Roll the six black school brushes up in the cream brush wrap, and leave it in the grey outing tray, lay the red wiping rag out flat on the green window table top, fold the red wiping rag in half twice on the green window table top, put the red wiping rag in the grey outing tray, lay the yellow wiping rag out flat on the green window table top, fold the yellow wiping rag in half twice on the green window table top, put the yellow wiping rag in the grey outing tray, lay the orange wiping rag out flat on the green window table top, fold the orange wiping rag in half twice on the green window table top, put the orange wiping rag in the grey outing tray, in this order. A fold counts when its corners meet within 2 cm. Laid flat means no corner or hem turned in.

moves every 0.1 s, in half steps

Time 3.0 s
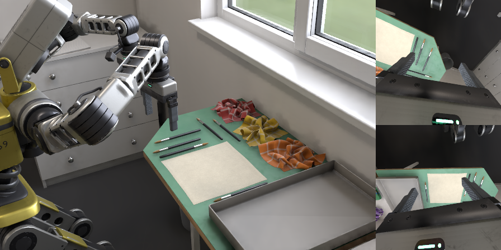C530 R473652521500600500438500578110e444613457 L444661595500600500438500578110e385616635

hold
B500500498
B500500491
B500500482
B500500473
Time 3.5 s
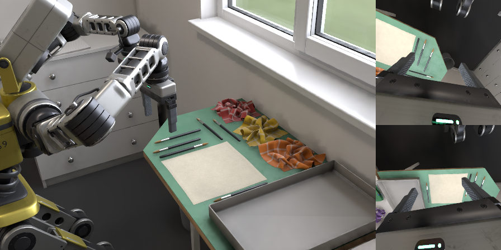C530 R472652518500600500440500580110e442613455 L445661593500600500440500580110e387616634

R501500498 L501500498 B500500465
B500500457
B500500449
B500500442
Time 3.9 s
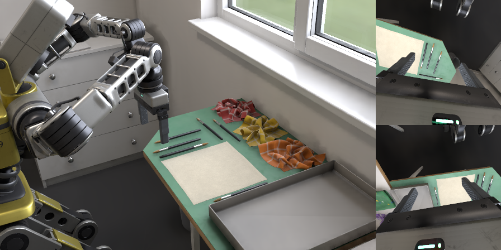C530 R468652504500600500450500586110e431613445 L451661581500600500450500586110e399616630

R498500499 B500500436
B500500431
R499500497 L501500498 B500500426
B500500422
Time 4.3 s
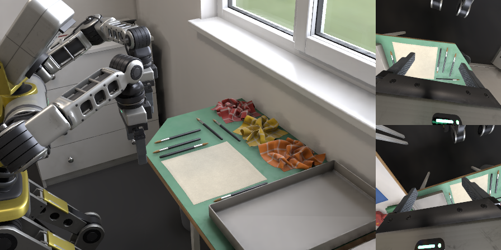C530 R458652483500600500468500595110e409613432 L457661562500600500468500595110e415616620

B500500419
B500500417
B500500416
B500500416
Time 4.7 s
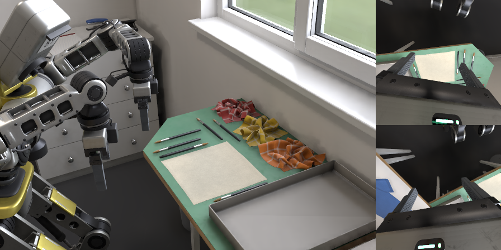C530 R441652460500600500492500600110e381613423 L459661537500600500492500600110e433616603

B500500417
B500500419
B500500423
B500500426
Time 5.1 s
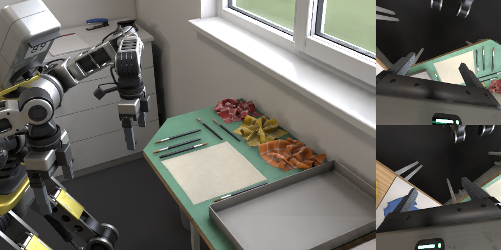C530 R419652443500600500516500599110e352613421 L455661513500600500516500599110e445616584

B500500431
B500500436
B500500443
R502500501 B500500450
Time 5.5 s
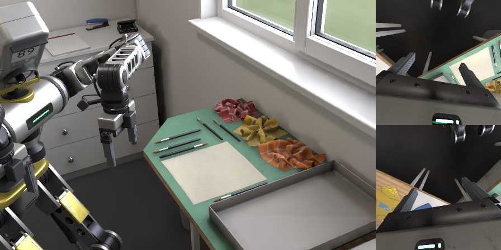C530 R399652433500600500535500594110e329613424 L447661495500600500535500594110e452616566

B500500457
L501500503 B500500465
B500500474
B500500483
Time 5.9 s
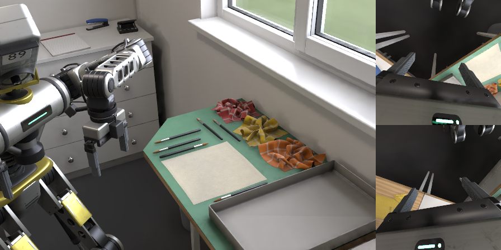C530 R387652429500600500545500589110e317613428 L442661486500600500545500589110e454616556

R502500501 L502500501 B500500491
B504500497
B514500500
B528500501
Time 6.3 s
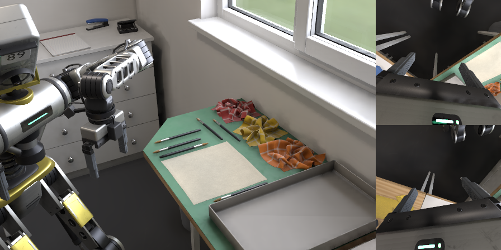C530 R387651428500600500546500589110e317613428 L443660484500600500546500589110e456616554

B540500500
B550500500
B558500500
B563500500
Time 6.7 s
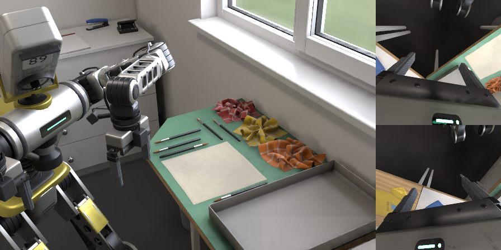C530 R405652419500600500546500589110e335613418 L461660475500600500546500589110e474616545

B565500500
B563500500
B559500500
B553500500
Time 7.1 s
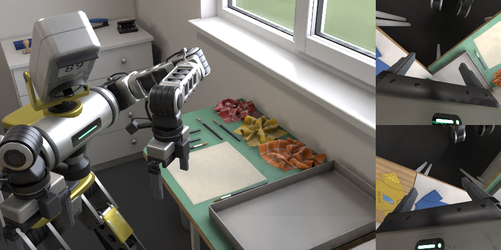C530 R429652406500600500546500589110e359613406 L485661462500600500546500589110e498616532

B544500500
B533500500
B520500500
B508500501
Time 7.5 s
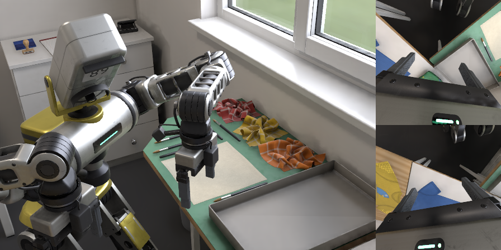C530 R443652399500600500546500589110e372613399 L499661455500600500546500589110e511616525

B500500506
B498500515
B499500526
R504500501 L502500501 B501500536
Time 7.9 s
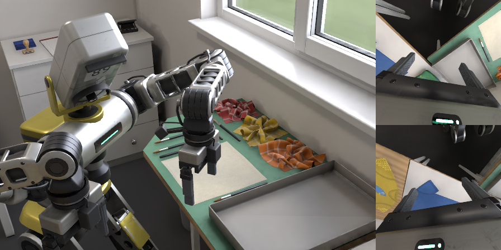C530 R447652400500600500542500591110e377613397 L500661459500600500542500591110e510616529

B501500545
L501500503 B501500553
B500500561
R502500501 B500500568
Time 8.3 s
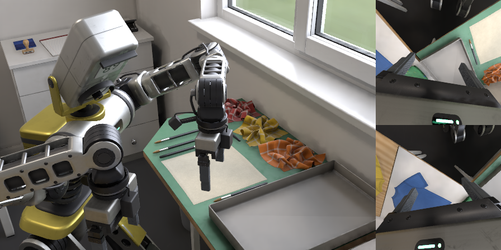C530 R464652407500600500528500596110e395613393 L508661472500600500528500596110e507616544

B500500573
B500500577
B500500580
B500500582
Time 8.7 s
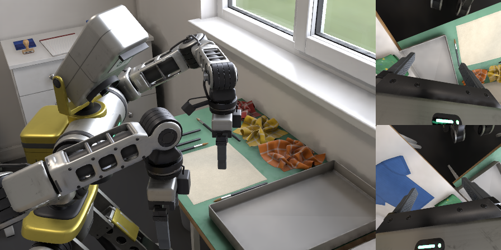C530 R487652420500600500506500600110e423612392 L514661494500600500506500600110e497616564

B500500582
B500500581
B500500578
B500500574
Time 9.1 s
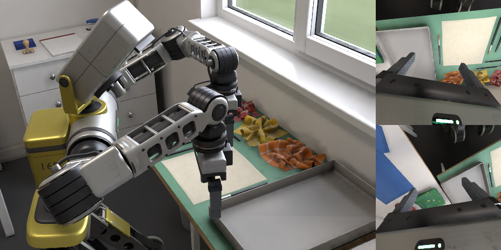C530 R507652440500600500482500598110e451612397 L516661519500600500482500598110e483616582

B500500569
B500500563
B500500556
B500500548
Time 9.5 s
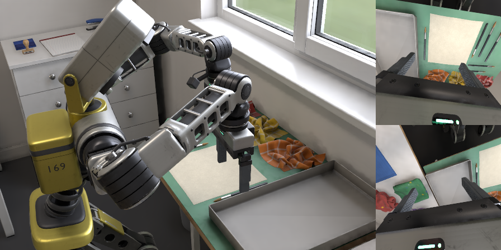C530 R519652459500600500464500593110e472612406 L513661538500600500464500593110e468616593

B500500539
R499500497 B500500530
B500500520
L501500498
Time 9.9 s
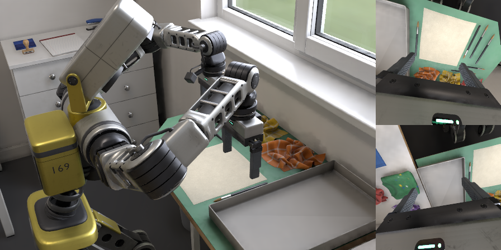C530 R523652469500600500455500589110e482613411 L510661547500600500455500589110e460616598

hold
R501500498
hold
L500500500
hold
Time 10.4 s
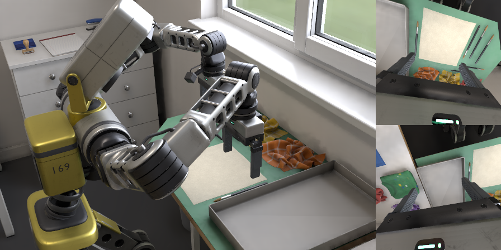C530 R523652469500600500455500589110e482613411 L510661547500600500455500589110e460616598

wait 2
L499500496498500499500
L499502489494500500500
L498502480487500502500e498502506
L495502471480502502500e497502508
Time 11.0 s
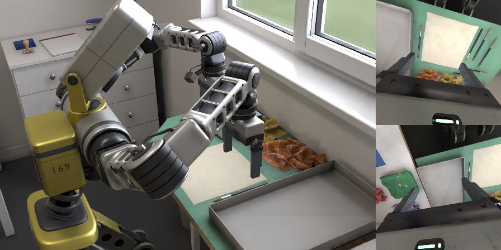C530 R523652469500600500455500589110e482613411 L510661544499600493455506589110e460617598

L494500462474502502500e496504511
L493496453468500502500e495506513
L493492445463498502500e495506513
L492486438456498504500e495508515
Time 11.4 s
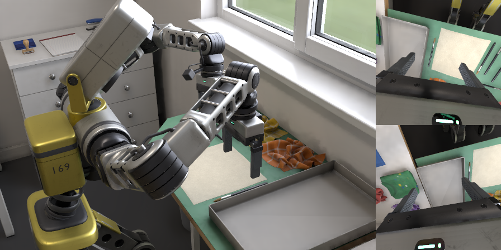C530 R523652469500600500455500589110e482613411 L508660533498595469455527585110e460618601

L491476434452496505500e495512520
L492466432447492505500e495512521
L495452428443488506500e492510523
L500440432438484508500e490512524
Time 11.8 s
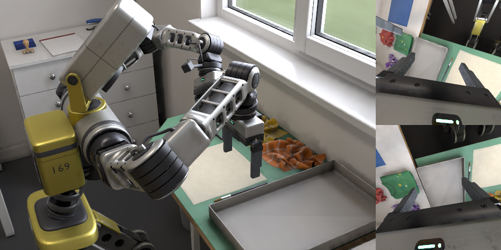C530 R523652469500600500455500589110e482613411 L507651518498576435448555565110e458620605

L507428441435480512500e489516526
L516418453434474513500e488518528
L527408465433468515500e488516528
L538406481432464519500e488518528
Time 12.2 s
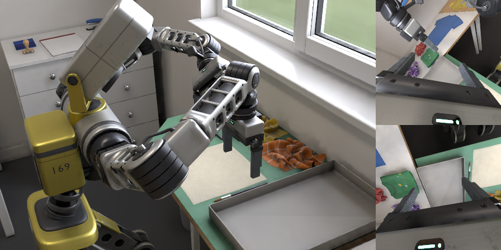C530 R523651469500600500455500589110e482613411 L511633509510537408432570521110e456622610

L550408502433458522500e486520529
L562414523436452527500e483520530
L572426543438448532500e484520528
L581446566443446536500e485520526
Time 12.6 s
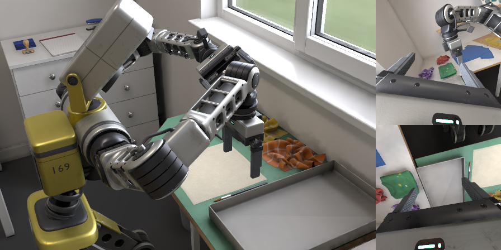C530 R523652469500600500455500589110e482613411 L525617515540499408422552465110e453626616

L585472584448444541500e482520528
L583498596453442545500
L576528606457440551500e483524526
L563552612464440555500e481522525
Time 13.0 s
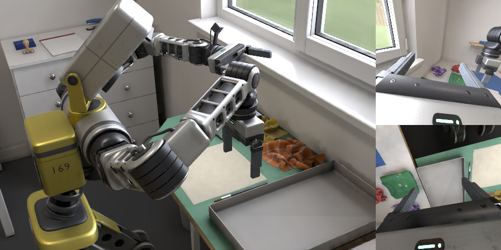C530 R523652469500600500455500589110e482613411 L542618536577492436436506423110e449630621

L548580614471442560500e479518525
L528602609476446564500e477516524
L505618603482450566500e480520521
L482628595488454568500e478516520
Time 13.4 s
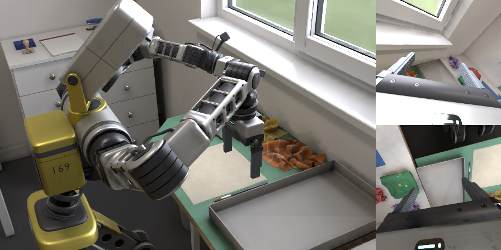C530 R523652469500600500455500589110e482613411 L546640559592525468476471407110e445635626

L459630583491460569500e479512518
L438628572495464570500e480510516
L422622562498470569500e483512513
L409612551501474566500e483514513
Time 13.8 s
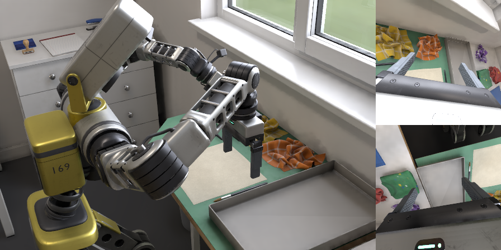C530 R523652469500600500455500589110e482613411 L531667574574567488516465408110e440638630

L399598542501480564500e483510511
L395582534503484560500e483510511
L395568530504488556500e487508508
L399554525505492553500e489510507
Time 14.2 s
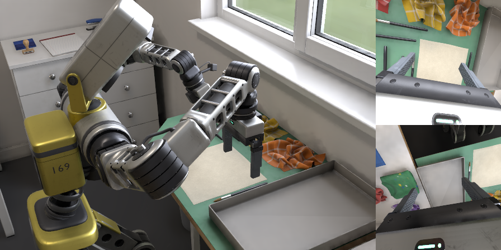C530 R523652469500600500455500589110e482613411 L509684581540591496538479410110e436640633

L404540520505496548500
L415530515505498542500
L426522513504498537500
L437514510504500531500
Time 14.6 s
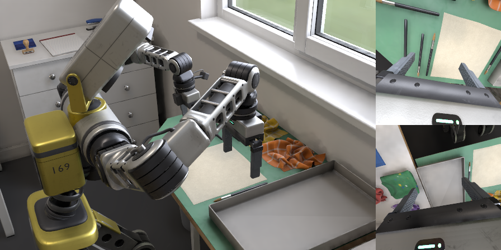C530 R523652469500600500455500589110e482613411 L491690584512599499544494410110e433642634

L450508510502500524500
L464504507502500518500e497508503
L477502505501500511500
L489502501
